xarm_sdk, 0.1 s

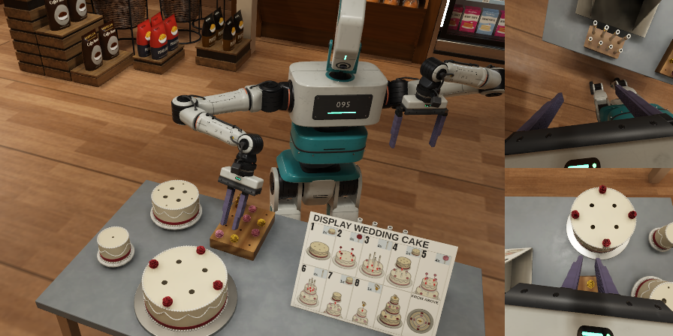R 455 -410 990, 34 -25 -91, -60 -80 0, 30. L 302 204 1167, 1 -1 -100, 0 -100 1, 128. Base. Camera 1524 -502 1979, -80 12 -59, 11 99 4
right.set_servo_cartesian([455.1, -409.9, 990.0, -180.0, -25.1, -36.8])
right.set_gripper_position(200)
left.set_servo_cartesian([301.6, 204.1, 1166.8, 179.6, -0.3, 0.0])
left.set_gripper_position(850)
base.move(0.0, 0.0, 0.0)

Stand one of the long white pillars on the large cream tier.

right.set_servo_cartesian([438.2, -360.5, 992.0, -180.0, -24.9, -33.8])
left.set_servo_cartesian([299.6, 207.6, 1166.7, 179.9, 0.0, 0.0])
base.move(-0.1, 0.0, 0.0)
